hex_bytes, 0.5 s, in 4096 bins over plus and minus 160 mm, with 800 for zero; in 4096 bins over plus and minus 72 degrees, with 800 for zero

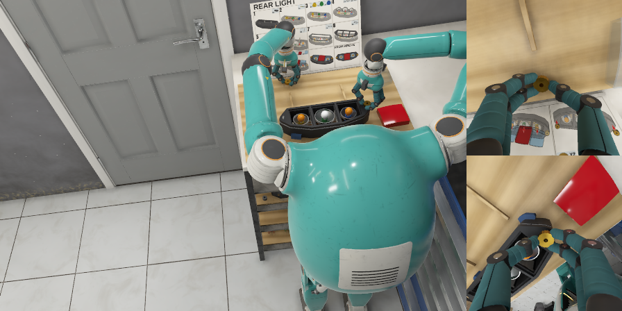R 326 1128 1050, -1 100 0, 75 1 -66, 12, tips 0 -15 144, 12 17 145, -12 12 144. L 65 1192 1269, 1 100 -2, -98 1 20, 13, tips 0 14 143, 12 -18 145, -12 -15 145. Base. Camera 2099, -10 79 61, 99 12 0

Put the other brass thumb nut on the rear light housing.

800800800800800800FFF8008008008008008008008008007FE805722800800800FFF80080D81A8007F480D8007E780D800800800
